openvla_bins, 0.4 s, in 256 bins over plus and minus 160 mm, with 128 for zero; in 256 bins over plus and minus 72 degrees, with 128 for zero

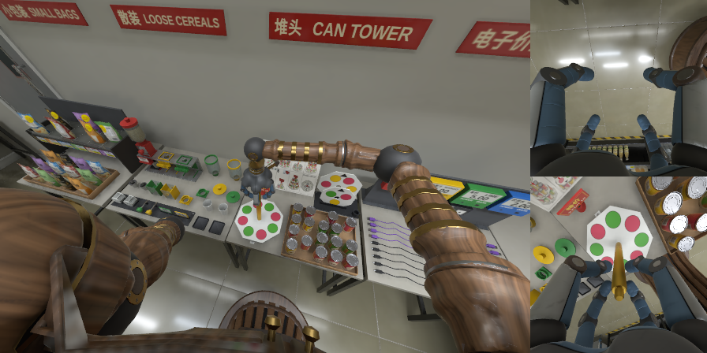R -32 89 822, 0 65 76, -8 76 -65, 39, tips 0 -29 179, 29 0 179, 0 30 179, -29 0 179. L -749 476 784, 0 65 76, 89 -34 29, 120, tips 0 70 179, 69 0 179, 0 -69 179, -69 0 179. Base. Camera 934, 0 -65 -76

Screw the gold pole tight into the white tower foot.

128 129 128 128 81 72 51 128 128 128 128 128 128 128 128 128 128 128 128 128 128 128 128 128 128 157 128 128 128 128 128 128 128 128 128 128 128 128 128 128 128
